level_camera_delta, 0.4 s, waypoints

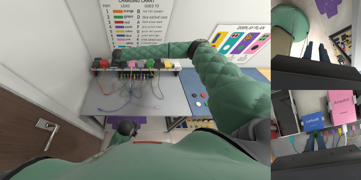R -123 598 679, 0 91 41, 100 0 -1, 12. L -7 738 147, 22 97 8, 64 -20 74, 21. Base. Head -9 54. Camera 1550, 0 82 58, 100 0 0

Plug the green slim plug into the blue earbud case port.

R500500499500500500515 L500500500 B500500500
